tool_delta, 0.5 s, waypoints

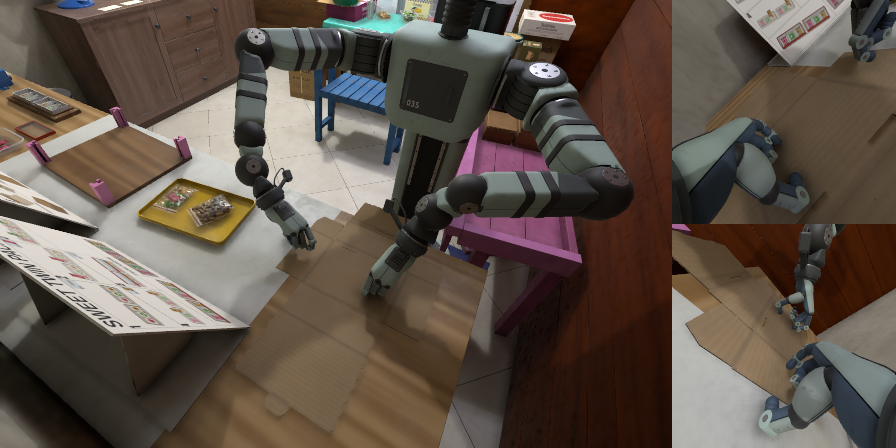R -64 573 472, 15 98 -15, 71 -21 -67, 28, tips 13 11 91, 13 68 91, 5 36 63, -8 34 55. L 98 579 375, -18 98 10, 61 2 79, 28, tips 13 -11 91, 13 -67 91, 5 -37 62, -8 -34 56. Base. Camera 1380, 2 73 69, 100 -3 0

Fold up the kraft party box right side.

R500498506500500500501t500500500i499500500m500500500r500500499 L497502511500500500499t500500500i500500500m500500499r500499500 B500500500
